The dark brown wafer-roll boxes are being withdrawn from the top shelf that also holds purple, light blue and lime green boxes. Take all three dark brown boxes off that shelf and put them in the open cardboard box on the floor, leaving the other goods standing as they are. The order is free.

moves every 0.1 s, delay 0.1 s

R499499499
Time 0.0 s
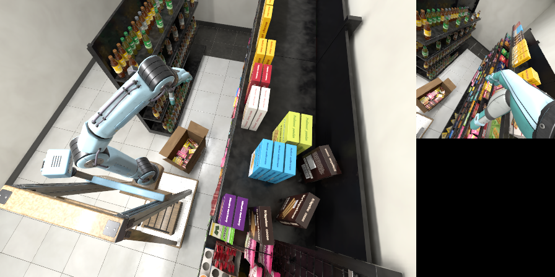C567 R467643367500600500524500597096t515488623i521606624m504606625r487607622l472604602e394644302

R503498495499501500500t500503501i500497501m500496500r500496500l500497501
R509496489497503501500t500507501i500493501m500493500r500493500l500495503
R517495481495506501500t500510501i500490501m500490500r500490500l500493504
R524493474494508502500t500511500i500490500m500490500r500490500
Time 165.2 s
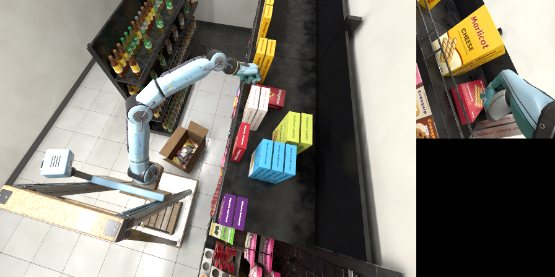C567 R553666396546585474585466540000t521544580i518546624m506544574r490540566l478538560e426654351

R479484506485482500500i500499500
R479485506485482499500
R479485506485482499500i500499500
R479485505485482499500i500501500
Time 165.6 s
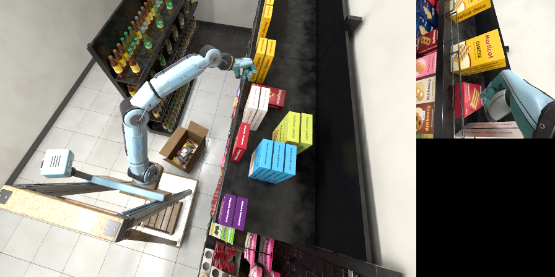C567 R547661398552579469574476563000t521544580i517547624m506544574r490540566l478538560e423652345

R479485505485482499500
R479485505486482499500
R480486505487483499500
R482487504488485498500
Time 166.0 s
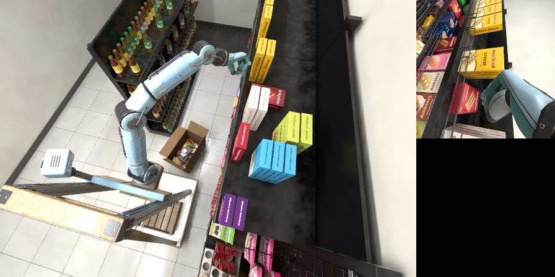C567 R540656400561573468557488581000t521544580i518546624m506544574r490540566l478538560e421649340

R485490503490488498500
R487492502492490499500
R492495501
R496497500498497500500i500502501
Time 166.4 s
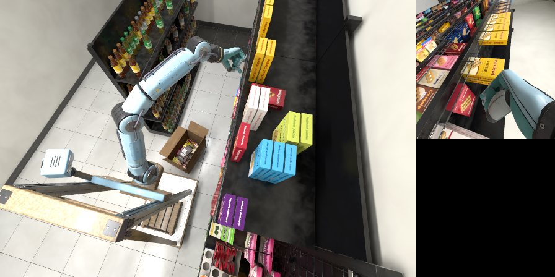C567 R535652402567567469543499590000t521544580i518546624m506544574r490540566l478538560e420648337

R498499500
hold
hold
hold
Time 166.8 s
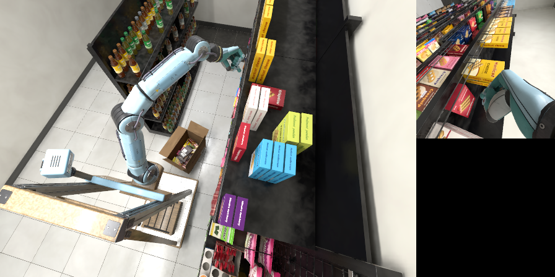C567 R534651402568567469541500591000t521544580i518548625m506544574r490540566l478538560e420648337

hold
R500500499
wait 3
Ri499501500
Rt499500509i498513503m500501505r500500501
Rt496487532i497540503m499511522r500500513l500499506
Rt497459541i499567493m498546539r497525542l498507529
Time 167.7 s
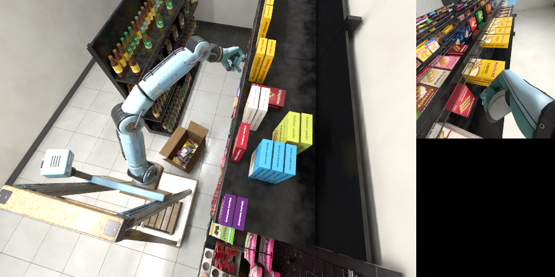C567 R534651402568567469541500591000t521545582i517549625m506544575r490540566l478538560e420648337

Rt496430522i504567481m498577529r496562546l494541544
Rt498434496i505543481m499573508r495587520l491579522
Ri503519486r500565496l494574496
Rt498483488i502507493
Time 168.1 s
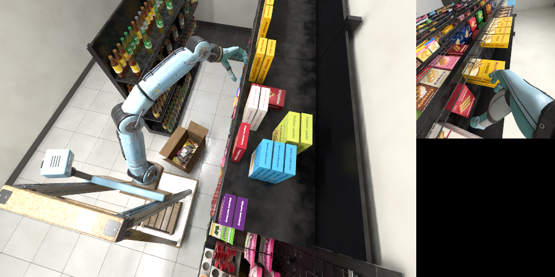C567 R534651402568567469541500591096t516481619i519622614m504615615r486599617l472580606e420648337

Rt499492493m500504498r502509495l501511490
Rt500501501i501498502m500500501r501500500l502499501
R502501498t500508507i501494506m500495505r501495504l502497504
R506502497t500512509i501491508m500492507r500491507l501494506
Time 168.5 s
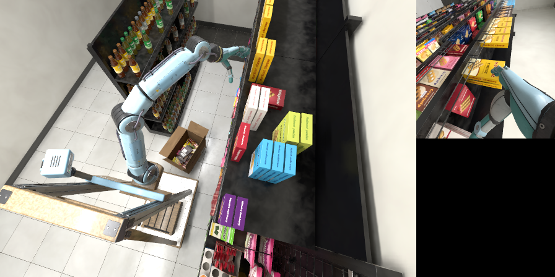C567 R534651402568567469541500591096t515465608i521629608m504630609r487630605l471620589e420648337

R512505495t500512507i500489508m500490508r500490508l501496504
R516507494i500493504m500494504r500494505l500496503
R519510492i500495503m500494504r500496503
R521512492t500497500i500499501m500499500r500497502l500499501
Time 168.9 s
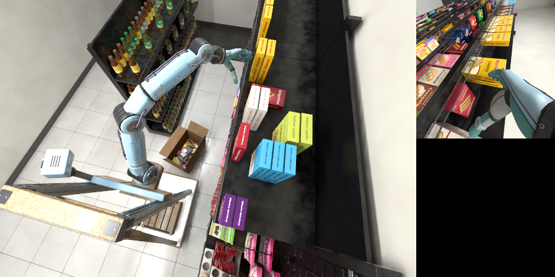C567 R538653401568567469541500591096t515478617i521617617m504620617r488619614l472614595e422649338

R524515491t500496498i500497502m500498501
R527518491t500495497i500499501m500498502
R528521490t499500500
R529524490t500504502m500500499
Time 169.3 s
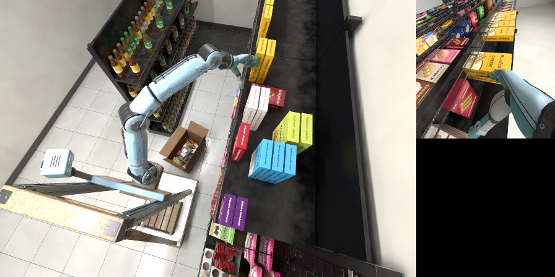C567 R547658398568567469541500591096t516475616i521614619m504617619r488616616l472613596e426650339

R528527491t500507503i500496501m500499500
R527528492t500502501i500500499
R525528493t501500500i500501499
R523528493t500499499
